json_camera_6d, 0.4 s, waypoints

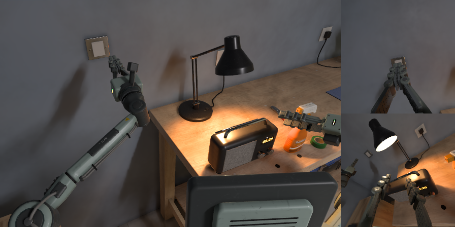R 373 17 826, -68 -18 71, 59 44 68, 44. L -185 -169 843, -42 -69 59, 91 -25 35, 0. Camera 767, 1 -80 -60
{"right": {"position": [0.373, 0.017, 0.826], "rotation": [0.434, -0.881, 0.190, 0.591, 0.437, 0.678], "gripper": 0.044}, "left": {"position": [-0.185, -0.169, 0.843], "rotation": [0.091, -0.680, -0.727, 0.905, -0.248, 0.345], "gripper": 0.000}}

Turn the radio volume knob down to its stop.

{"right": {"position": [0.372, 0.098, 0.887], "rotation": [0.434, -0.881, 0.190, 0.591, 0.437, 0.678], "gripper": 0.044}, "left": {"position": [-0.186, -0.088, 0.903], "rotation": [0.091, -0.680, -0.727, 0.905, -0.248, 0.345], "gripper": 0.000}}
